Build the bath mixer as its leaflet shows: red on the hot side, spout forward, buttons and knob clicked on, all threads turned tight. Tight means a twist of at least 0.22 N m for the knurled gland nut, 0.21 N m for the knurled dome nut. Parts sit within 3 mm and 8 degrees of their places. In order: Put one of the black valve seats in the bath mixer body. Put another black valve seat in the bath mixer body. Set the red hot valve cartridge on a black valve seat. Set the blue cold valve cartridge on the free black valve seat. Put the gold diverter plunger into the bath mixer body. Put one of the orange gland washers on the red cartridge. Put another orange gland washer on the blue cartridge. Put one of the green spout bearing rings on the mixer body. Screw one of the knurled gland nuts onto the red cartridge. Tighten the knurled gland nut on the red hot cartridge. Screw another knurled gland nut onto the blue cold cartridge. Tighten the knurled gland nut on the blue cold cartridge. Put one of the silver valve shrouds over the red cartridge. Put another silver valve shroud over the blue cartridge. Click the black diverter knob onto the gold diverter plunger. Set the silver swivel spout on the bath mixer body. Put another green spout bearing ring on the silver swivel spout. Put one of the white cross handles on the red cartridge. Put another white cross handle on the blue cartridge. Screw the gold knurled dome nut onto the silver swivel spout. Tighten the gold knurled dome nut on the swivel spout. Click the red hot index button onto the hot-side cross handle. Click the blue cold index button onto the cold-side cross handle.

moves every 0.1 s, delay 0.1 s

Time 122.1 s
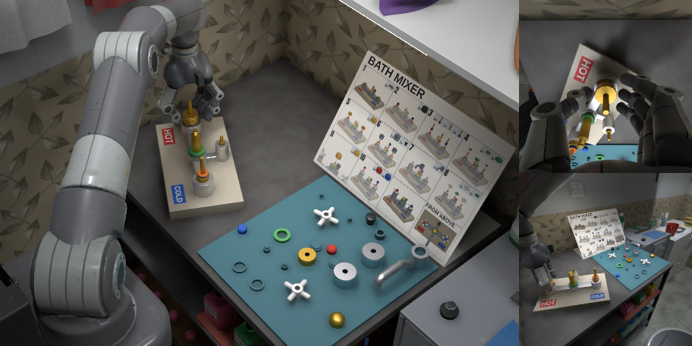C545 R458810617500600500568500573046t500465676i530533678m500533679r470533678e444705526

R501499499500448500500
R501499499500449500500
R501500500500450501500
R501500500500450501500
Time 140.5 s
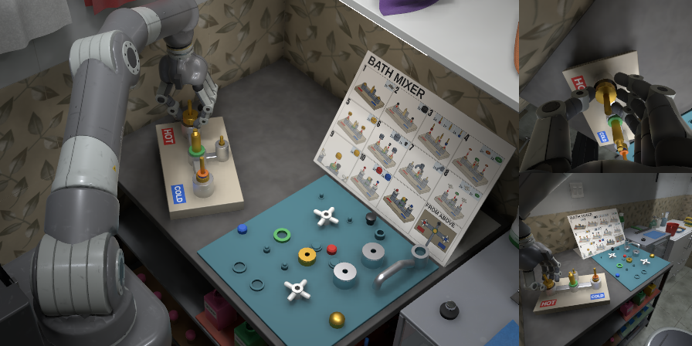C545 R458810617506600499599494489034t500471676i530522678m500529679r470522678e433707527

Rt500522491i500493496m500486495r500493496
Rt500529487i500488495m500481494r500486495
R500499499500502500500m500480494
R501499499500511500500t500526489i500493498m500475493r500492498
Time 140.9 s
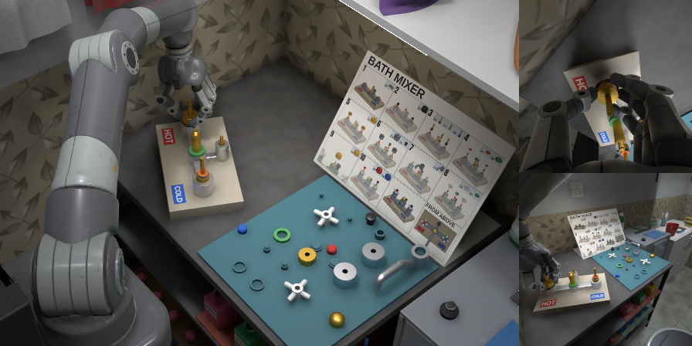C545 R457811617506600499599494488032t500477674i530512673m500532679r470512673e433707527

R502499500500520500500m500473492
R502499500501525500500i500497500m500472492
R503499500501526500500t500524490m500470491r500498500
R503499500500526500500i500498500
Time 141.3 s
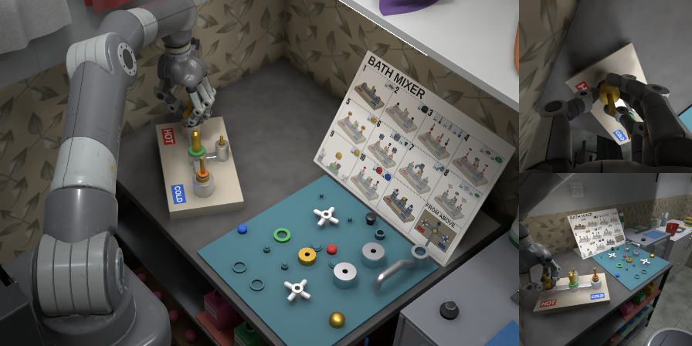C545 R457811617506600498592494460031t500479674i530508673m500533679r470508673e432709528

R503499500500527500500
R504499500500527500500i500499500m500467489
R505499500500526500500
R504499499500520500500t500524490i500500501m500465489r500499500
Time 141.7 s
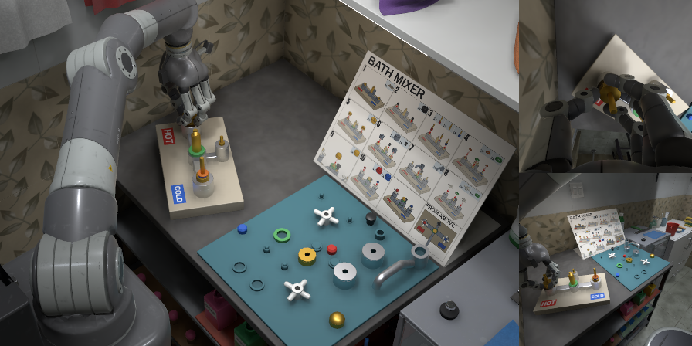C545 R457811618504600496567494426031t500480674i530505672m500534680r470507673e432713529

R505499499500513500500
R504499498500511500500
R503499497500511500500
R502499497500510500500t500524489m500467489
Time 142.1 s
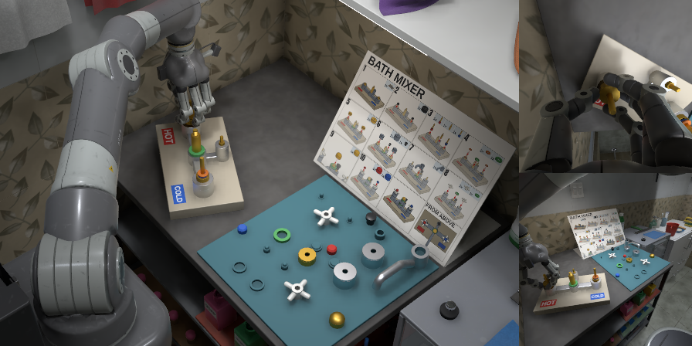C545 R458811618503600496554495416031t500478675i530505673m500533680r470506673e432714529

R502500498499511500500
R503500498499517500500
R504500498500522500500
R503500498500516500500t500525489m500466488
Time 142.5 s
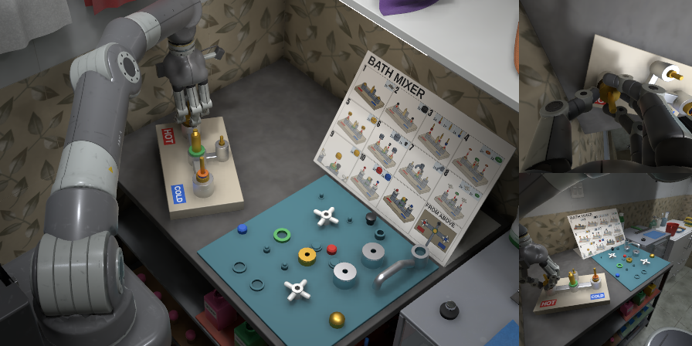C545 R457811618502600495534494406031t500479675i530503672m500533680r470506673e433716529

R503500497500507500500
Ri500505502
hold
R500499499500500500500i500501500
